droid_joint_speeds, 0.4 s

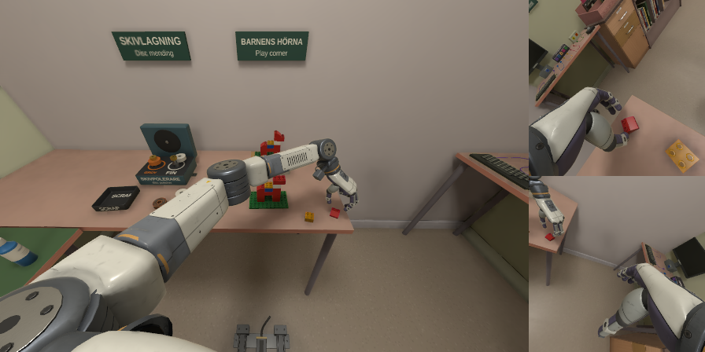R joints 86 90 -46 125 -89 92 -144, 401 -381 323, 0 0 -100, 100 0 0, 96, tips 15 -12 123, 21 106 124, 4 106 125, -13 107 122, -28 104 102. L joints 77 7 -77 47 105 -69 -60, 644 -42 62, 0 0 -100, 4 100 0, 45, tips 15 -17 124, 24 -76 125, 6 -76 125, -10 -40 66, -21 -39 60. Torso joints 613. Base. Head 23 39. Camera 129 33 555, 71 31 -63, 40 -92 0

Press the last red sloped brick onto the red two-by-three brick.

[0.00, 0.00, 0.00, 0.00, 0.00, 0.00, 0.00, 0.00, 0.000, 0.000, 0.000, 0.000, 0.000, 0.000, 0.000, 0.000, 0.000, 0.000, 0.000, 0.000, 0.000, 0.000, 0.000, -0.01, -0.03, 0.01, -0.07, 0.01, -0.03, -0.08, 0.54, 0.000, 0.000, 0.000, 0.000, 0.000, 0.000, 0.000, 0.000, 0.000, 0.000, 0.000, 0.000, 0.000, 0.000, 0.000, 0.000, 0.000, 0.000, 0.000, 0.00, 0.00]
